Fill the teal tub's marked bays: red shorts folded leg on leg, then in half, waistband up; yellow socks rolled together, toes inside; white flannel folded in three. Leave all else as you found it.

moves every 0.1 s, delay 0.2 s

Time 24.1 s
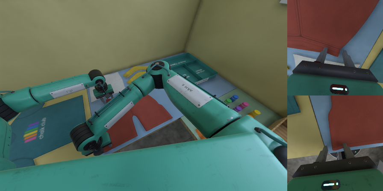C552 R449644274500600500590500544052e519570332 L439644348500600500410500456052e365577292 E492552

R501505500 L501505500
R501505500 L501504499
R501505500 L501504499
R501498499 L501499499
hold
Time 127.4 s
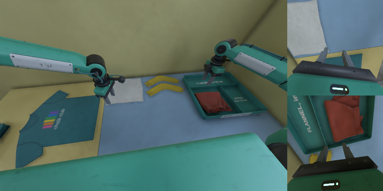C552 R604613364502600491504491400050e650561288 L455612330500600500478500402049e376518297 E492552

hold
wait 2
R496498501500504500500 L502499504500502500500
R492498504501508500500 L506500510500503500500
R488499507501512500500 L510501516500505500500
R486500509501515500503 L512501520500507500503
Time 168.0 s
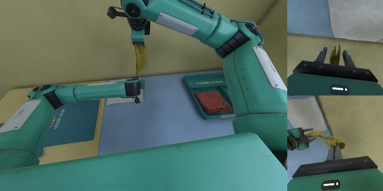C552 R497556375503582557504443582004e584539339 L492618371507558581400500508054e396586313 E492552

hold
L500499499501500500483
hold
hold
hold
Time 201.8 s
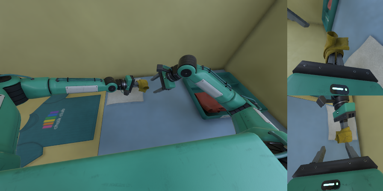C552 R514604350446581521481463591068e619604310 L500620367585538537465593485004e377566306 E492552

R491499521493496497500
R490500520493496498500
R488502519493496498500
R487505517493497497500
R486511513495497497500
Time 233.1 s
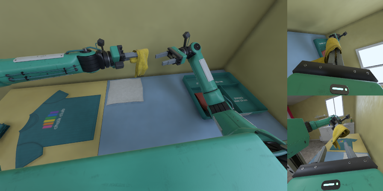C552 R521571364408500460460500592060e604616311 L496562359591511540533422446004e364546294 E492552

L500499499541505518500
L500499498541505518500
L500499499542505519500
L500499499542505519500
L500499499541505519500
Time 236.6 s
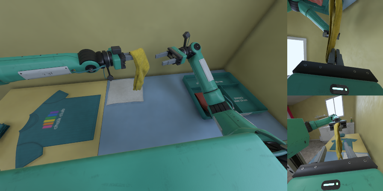C552 R521571364408500460460500592060e604616311 L496562359591511540460501592004e364544294 E492552

hold
hold
hold
hold
hold
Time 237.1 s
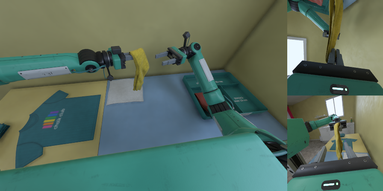C552 R521571364408500460460500592060e604616311 L496562359591511540460501592004e364544294 E492552

hold
hold
hold
hold
hold
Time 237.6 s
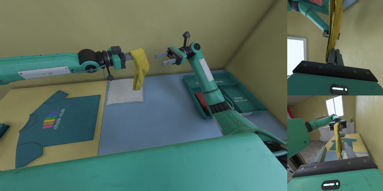C552 R521571364408500460460500592060e604616311 L496562359591511540460500592004e364544294 E492552

hold
hold
hold
hold
hold
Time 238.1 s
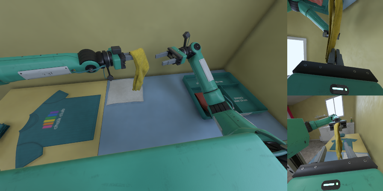C552 R521571364408500460460500592060e604616311 L496562359591511540460501592004e364544294 E492552

R494499497500500501503
R487499494500500501495
R480499491500499500500 L500499498501500500500
R475499489
R473499488500500500497 L501500498
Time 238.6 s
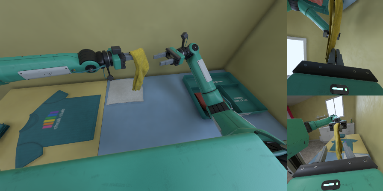C552 R516571362408500460460500592055e602617311 L496562359591510540460500592004e364544294 E492552

R473499488499500501494
R474497488
R474496487500500500500
R476495488
R479496489500500500497
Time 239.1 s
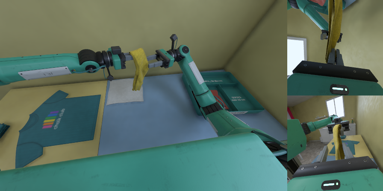C552 R501571356409499459459500591049e596620312 L496562359591510540460500592004e364544294 E492552

R484497492500500500507
R489498494
R495498495
hold
hold
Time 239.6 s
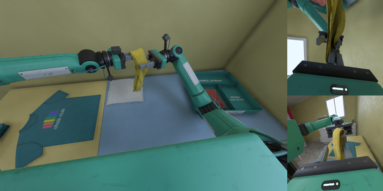C552 R493570352409499459459500591046e592620313 L496562359591510540460500592004e364544294 E492552

R501500499500500500484
hold
R500499499
hold
R500499499500500500482
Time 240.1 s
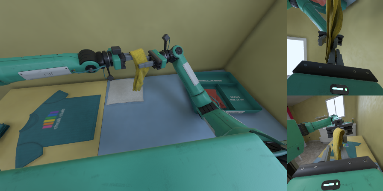C552 R493570352409499459459500591030e592620313 L496562359591510540460500592004e364544294 E492552

hold
hold
hold
hold
hold
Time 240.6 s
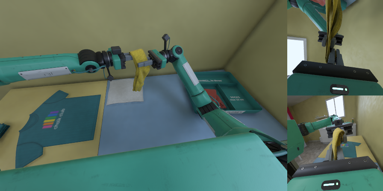C552 R493569352409499459459500591012e592620313 L496562359591510540460500592004e364544294 E492552

hold
hold
hold
hold
hold
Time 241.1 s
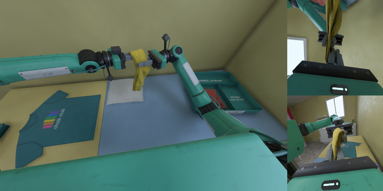C552 R493569352409499459459500591012e592620313 L496562359591510540460500592004e364544294 E492552

hold
hold
hold
hold
hold
hold
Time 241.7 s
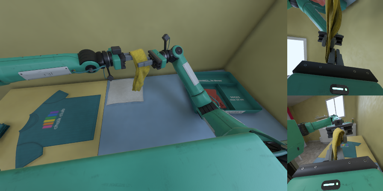C552 R493569352409499459459500591012e592620313 L496562359591510540460500592004e364544294 E492552

hold
hold
hold
hold
hold
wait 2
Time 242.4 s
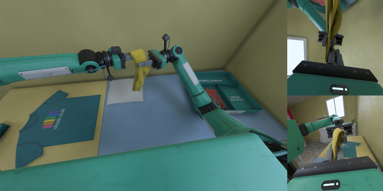C552 R493569352409499459459500591012e592620313 L496562359591510540460500592004e364544294 E492552

hold
hold
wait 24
R500499499500500500494
R500499499500500500494
hold
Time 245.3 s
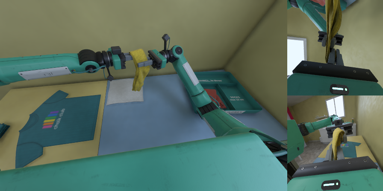C552 R493569352409499459459500591012e592620313 L496562359591510540460500592004e364544294 E492552

hold
hold
R501499499500500500490
hold
hold
hold
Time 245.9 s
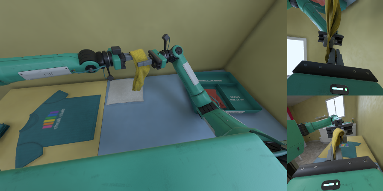C552 R493569352409499459459500591005e592620313 L496562359591510540460500592004e364544294 E492552

hold
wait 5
Re508493503
R499499498e523481506
Re531471508
Re530468508
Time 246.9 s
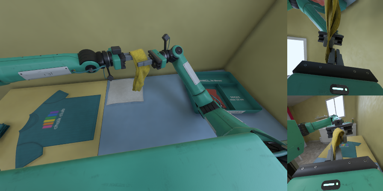C552 R493569352409499459459500591005e594619314 L496562359591510540460500592004e364544294 E492552

Re527468508
Re523467508
Re520466507
R500499498e517466507
Re515466507
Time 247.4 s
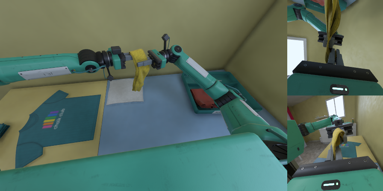C552 R493569352408499460460500592005e610602318 L496562359591510540460500592004e364544294 E492552

Re511467507
R500499499500499500500e509467506
Re506473505
R500500499
hold
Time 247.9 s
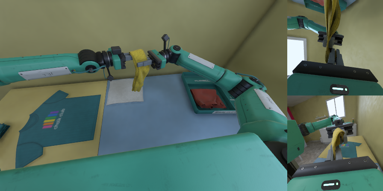C552 R493569352409499459459500591005e618583321 L496562359591510540460500592004e364545294 E492552

hold
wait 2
L501499498500500501515
L501499499500500501506
L501499500500500500504e502500502
L500500502e502499502
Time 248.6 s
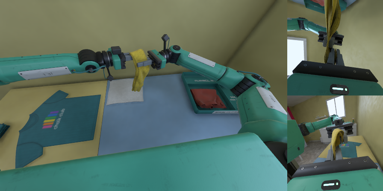C552 R493570352409499459459500591005e619580321 L496562359591511540460500592016e364543294 E492552

L498500503500499500509e503488501
L498498501e503486500
L498498498e502494500
L497499497e499495498
L495499496e499494497
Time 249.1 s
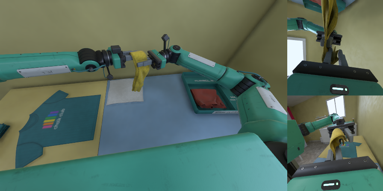C552 R493569352409499459459500591005e619580321 L496562361591511540459500591022e365540294 E492552

L494499495e498494496
L495498495e498494496
L496498496e499494497
L497499497500500500493e499497498
L499499496e499501499
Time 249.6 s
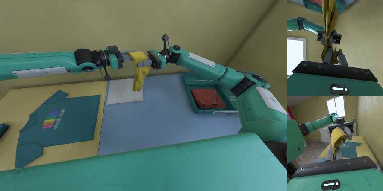C552 R493570352409499459459500591005e619580321 L493561359591511540459500591022e363538291 E492552

L501500495500500500492e500504501
L502500495e499506501
L502499495500500500493e499507501
L502499495e500504501
Le500503501
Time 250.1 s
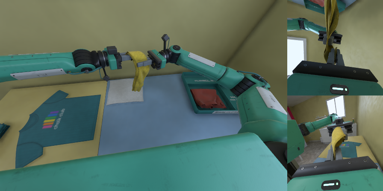C552 R493570352409499459459500591005e619580321 L492561358591511540459500591004e362542290 E492552

hold
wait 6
L500500499
hold
hold
hold
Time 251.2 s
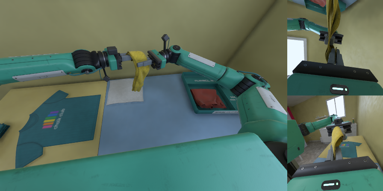C552 R493570352409499459459500591005e619580321 L493562357591511540459500591004e361543290 E492552

R500499499500501500514
R501499499500501499531
R501500500e498505500
R501499501501500500517e496509500
R501497503e496508500
R502494503e496505501
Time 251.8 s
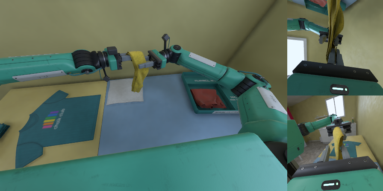C552 R493570353408500460460500592036e619581321 L493562357591511540459500591004e361543291 E492552

R502490502e496506501
R502484502e494507502
R502481502e493506503
R502479502e493505503
R501479502e494503503
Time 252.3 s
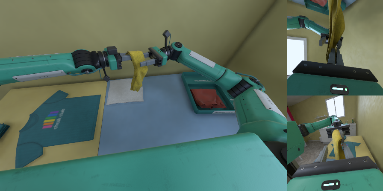C552 R494566354408501460460500592050e617584321 L493561357591510540459500591004e361543290 E492552

R501479502501501503503e494505502
R501481502501501504503e493507502
R501483502501501505496e493507502
Re495506501
R501484501
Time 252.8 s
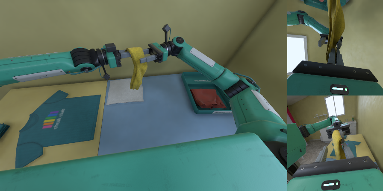C552 R494562355409504459459504591048e614587322 L492557358591506541459498591004e361545290 E492552

hold
hold
hold
hold
hold
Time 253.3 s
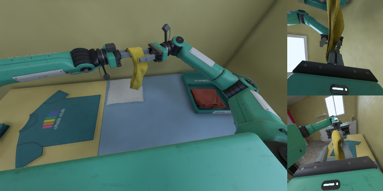C552 R494562355409504459459504591048e614587322 L492557358591506541459498591004e361545290 E492552

hold
hold
hold
hold
hold
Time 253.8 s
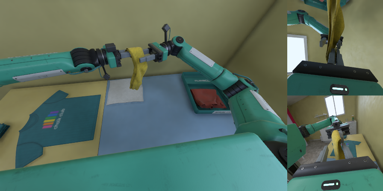C552 R494562355409504459459504591048e614587322 L492557358591506541459498591004e361545290 E492552

hold
hold
hold
hold
hold
hold
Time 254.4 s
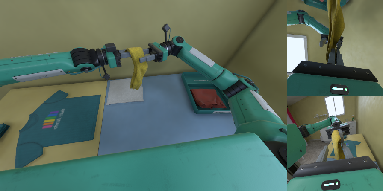C552 R494562355409504459459504591048e614587322 L492557358591506541459498591004e361545290 E492552

hold
hold
R501491500502501506506e494512499
R500497500502501506505e491521497
R499502502e489525496
R499504503e489525495
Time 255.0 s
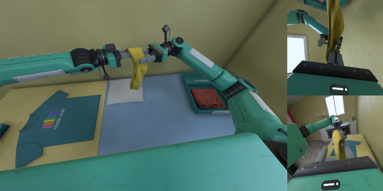C552 R494563355409504459459503591053e614588322 L492558358591507541459499591004e361545290 E492552

R499505503e492518496
R500505504501502503504e496511497
R502504503
R503503502
R504500503
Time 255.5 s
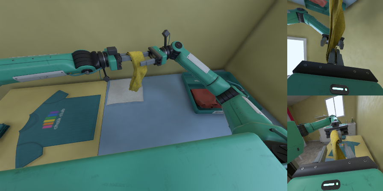C552 R494568356408501460460500592056e610598320 L493562357591511540459500591004e361543290 E492552

R504499503
hold
R501499499
hold
hold
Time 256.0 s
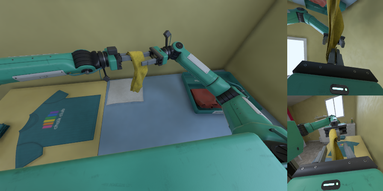C552 R495568358408500460460500592056e610598319 L493562357591511540459500591004e361543290 E492552

hold
hold
hold
hold
hold
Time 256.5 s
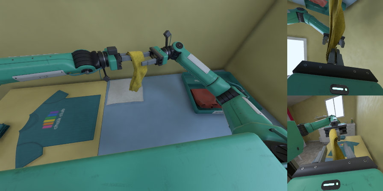C552 R495568358408500460460500592056e611598319 L493562357591511540459500591004e361543290 E492552

hold
hold
hold
R500497499
R500495499
R501494499
